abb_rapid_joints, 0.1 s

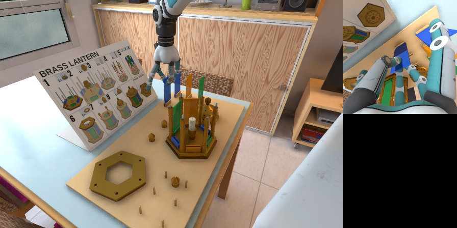R joints 11 57 65 0 58 147, 731 -133 132, 0 0 -100, -93 -37 0, 3, tips 0 -8 147, 93 -31 143, 7 8 147, -6 8 148, -94 -30 142. Torso joints 693. Camera 146 329 488, 63 -52 -58, -64 -77 -1
MoveAbsJ [11.3,57.3,64.9,0.2,57.7,147.0], vmax, fine, tool0;
g_MoveTo 3.0;
Set_thumb [0.0,-7.9,146.6];
Set_index [93.4,-30.6,142.9];
Set_middle [6.9,8.4,147.0];
Set_ring [-6.0,7.8,147.6];
Set_little [-94.2,-30.5,142.2];
Set_torso [693.3];

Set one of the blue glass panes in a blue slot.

MoveAbsJ [11.8,48.9,75.0,0.2,56.1,139.7], vmax, fine, tool0;
g_MoveTo 0.0;
Set_thumb [0.0,-2.0,143.0];
Set_index [93.6,-30.4,143.4];
Set_middle [3.1,3.4,143.7];
Set_ring [-1.1,0.8,142.8];
Set_little [-93.8,-30.3,142.4];
